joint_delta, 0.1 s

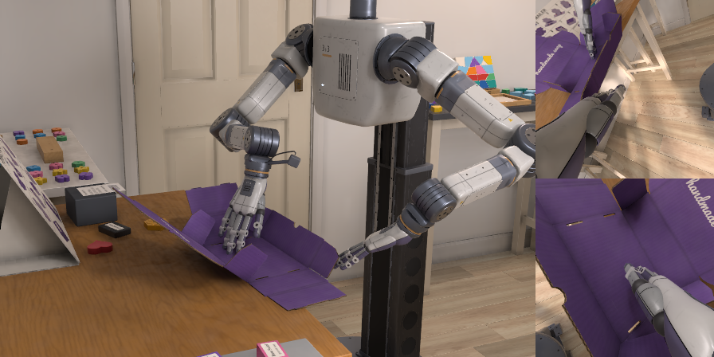R joints 49 2 -73 87 35 -91 53, 445 108 849, -34 -13 -93, 87 32 -36, 30, tips 55 104 75, 27 144 97, 4 154 101, -17 142 102, -40 123 85. L joints -35 52 22 105 90 -64 -67, 329 421 818, 0 0 -100, -56 83 0, 29, tips 55 -104 75, 26 -142 99, 4 -154 102, -18 -145 97, -39 -120 88. Torso joints 746. Base. Camera 1378 1544 1493, -53 -80 -28, -83 55 0

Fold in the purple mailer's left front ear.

R500490506463534492478485t500500500i500500499m502483515r500503496l500500500 L609551432440537457472500t500500499i500497496m500500500l499498497
